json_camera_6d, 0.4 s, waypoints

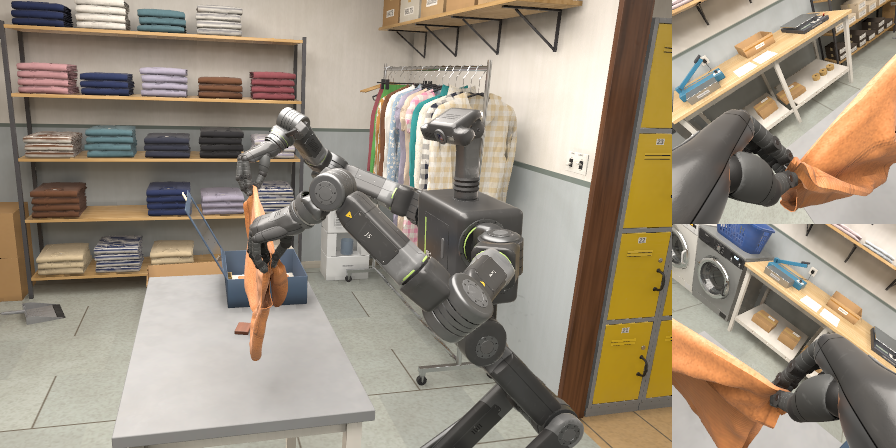R -219 -86 1450, -10 99 0, -86 -9 -49, 0, tips 16 41 125, 22 53 127, 8 51 126, -12 47 122, -28 49 109. L -136 72 1118, -15 83 53, 98 19 -2, 0, tips 14 -37 124, 22 -51 126, 4 -52 127, -12 -47 122, -27 -49 110. Base. Camera 713, 4 -97 -26
{"right": {"position": [-0.219, -0.086, 1.450], "rotation": [0.492, 0.055, -0.869, -0.864, -0.089, -0.495], "gripper": 0.000, "thumb": [0.016, 0.041, 0.125], "index": [0.022, 0.053, 0.127], "middle": [0.008, 0.051, 0.126], "ring": [-0.012, 0.047, 0.122], "little": [-0.028, 0.049, 0.109]}, "left": {"position": [-0.136, 0.072, 1.118], "rotation": [0.119, -0.521, 0.846, 0.981, 0.194, -0.019], "gripper": 0.000, "thumb": [0.014, -0.037, 0.124], "index": [0.022, -0.051, 0.126], "middle": [0.004, -0.052, 0.127], "ring": [-0.012, -0.047, 0.122], "little": [-0.027, -0.049, 0.110]}, "base": [0.000, 0.000, 0.000]}

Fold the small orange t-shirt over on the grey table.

{"right": {"position": [-0.166, -0.072, 1.467], "rotation": [0.485, 0.062, -0.872, -0.871, -0.056, -0.488], "gripper": 0.000, "thumb": [0.022, 0.086, 0.096], "index": [0.018, 0.024, 0.111], "middle": [0.005, 0.038, 0.118], "ring": [-0.012, 0.047, 0.122], "little": [-0.028, 0.049, 0.109]}, "left": {"position": [-0.083, 0.089, 1.134], "rotation": [0.110, -0.504, 0.857, 0.985, 0.173, -0.025], "gripper": 0.000, "thumb": [0.021, -0.081, 0.098], "index": [0.018, -0.025, 0.112], "middle": [0.005, -0.035, 0.117], "ring": [-0.012, -0.048, 0.122], "little": [-0.027, -0.049, 0.110]}, "base": [0.000, 0.000, 0.000]}
